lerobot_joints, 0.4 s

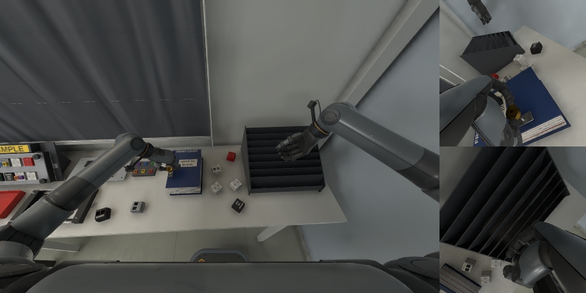R joints 20 76 -23 115 97 -80 122, 500 -250 253, -3 87 -50, 2 -50 -87, 13, tips 17 32 123, 25 62 125, 6 61 125, -14 62 121. L joints 12 55 -23 108 84 -69 -53, 482 230 121, -1 0 -100, -18 98 0, 8, tips 17 -28 108, 25 -62 109, 6 -44 64, -13 -42 57. Torso joints 722. Base. Head 0 50. Camera 127 0 722, 64 0 -77, 0 -100 0
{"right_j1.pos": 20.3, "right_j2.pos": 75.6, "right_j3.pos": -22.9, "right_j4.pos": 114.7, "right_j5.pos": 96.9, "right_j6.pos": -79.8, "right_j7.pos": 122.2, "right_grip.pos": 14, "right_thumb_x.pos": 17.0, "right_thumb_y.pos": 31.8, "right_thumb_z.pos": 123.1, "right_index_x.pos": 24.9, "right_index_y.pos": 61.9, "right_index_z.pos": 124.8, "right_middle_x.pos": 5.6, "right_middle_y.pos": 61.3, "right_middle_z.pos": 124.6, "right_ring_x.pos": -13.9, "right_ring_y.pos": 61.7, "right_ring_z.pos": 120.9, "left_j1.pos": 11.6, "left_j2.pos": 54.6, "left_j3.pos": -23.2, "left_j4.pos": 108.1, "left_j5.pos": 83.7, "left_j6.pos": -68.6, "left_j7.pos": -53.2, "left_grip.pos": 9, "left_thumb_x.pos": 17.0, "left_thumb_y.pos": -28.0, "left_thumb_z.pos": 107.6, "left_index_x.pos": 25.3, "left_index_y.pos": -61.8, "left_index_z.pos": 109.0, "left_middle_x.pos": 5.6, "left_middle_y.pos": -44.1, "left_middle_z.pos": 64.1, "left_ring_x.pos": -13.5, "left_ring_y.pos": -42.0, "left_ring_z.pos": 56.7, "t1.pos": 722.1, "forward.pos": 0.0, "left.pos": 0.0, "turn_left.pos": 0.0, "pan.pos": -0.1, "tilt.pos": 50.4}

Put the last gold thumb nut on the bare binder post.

{"right_j1.pos": 20.3, "right_j2.pos": 75.6, "right_j3.pos": -22.9, "right_j4.pos": 114.7, "right_j5.pos": 96.9, "right_j6.pos": -79.8, "right_j7.pos": 122.2, "right_grip.pos": 14, "right_thumb_x.pos": 17.0, "right_thumb_y.pos": 31.6, "right_thumb_z.pos": 123.1, "right_index_x.pos": 24.4, "right_index_y.pos": 61.8, "right_index_z.pos": 124.7, "right_middle_x.pos": 5.6, "right_middle_y.pos": 61.2, "right_middle_z.pos": 124.5, "right_ring_x.pos": -13.7, "right_ring_y.pos": 62.0, "right_ring_z.pos": 121.3, "left_j1.pos": 12.0, "left_j2.pos": 53.9, "left_j3.pos": -24.0, "left_j4.pos": 106.2, "left_j5.pos": 83.7, "left_j6.pos": -68.7, "left_j7.pos": -54.2, "left_grip.pos": 0, "left_thumb_x.pos": 18.4, "left_thumb_y.pos": -33.6, "left_thumb_z.pos": 105.3, "left_index_x.pos": 25.3, "left_index_y.pos": -54.1, "left_index_z.pos": 105.6, "left_middle_x.pos": 5.6, "left_middle_y.pos": -44.2, "left_middle_z.pos": 64.0, "left_ring_x.pos": -13.2, "left_ring_y.pos": -41.2, "left_ring_z.pos": 57.2, "t1.pos": 722.1, "forward.pos": 0.0, "left.pos": 0.0, "turn_left.pos": 0.0, "pan.pos": -0.1, "tilt.pos": 50.4}
